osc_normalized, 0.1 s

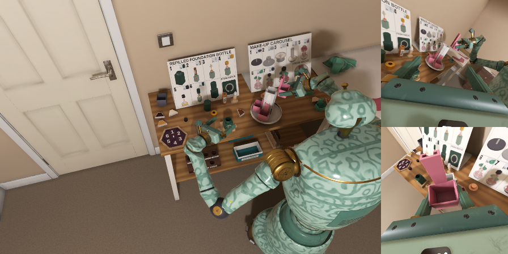R 549 -14 253, 52 59 -61, 75 -66 0, 55. L 426 361 263, 51 -86 -7, -80 -51 31, 110. Base. Camera -335 668 1338, 58 -11 -80, -25 -97 -5

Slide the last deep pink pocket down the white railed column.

[0.026, -0.002, -0.015, 0.009, 0.007, 0.007, 0.18, 0.000, 0.000, 0.000, 0.000, 0.000, 0.000, -1.00, 0.000, 0.000, 0.000]
